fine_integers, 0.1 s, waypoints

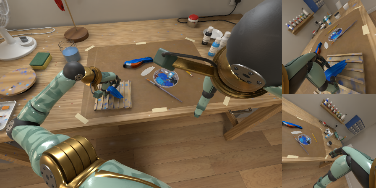R 327 37 261, 0 0 -100, 100 0 0, 81, tips 13 -10 103, 18 89 104, 3 90 105. L 326 350 35, 1 -4 -100, -100 -1 -1, 18, tips 13 -16 91, 15 -55 93, 5 -38 54. Camera 112 48 491, 47 35 -81, 60 -80 0
32676,3721,26075,-22202,-22224,50,8060,1259,-1032,10330,1784,8896,10429,338,8961,10529,32626,35024,3477,22141,-21991,527,1784,1339,-1580,9103,1487,-5484,9286,499,-3765,5415

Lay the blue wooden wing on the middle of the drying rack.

32695,3796,26042,-22194,-22233,27,8060,1258,-1031,10331,1784,8896,10429,337,8961,10529,32923,35249,1673,22142,-21990,526,327,1309,-1819,8963,1572,-4864,9041,501,-3773,5416
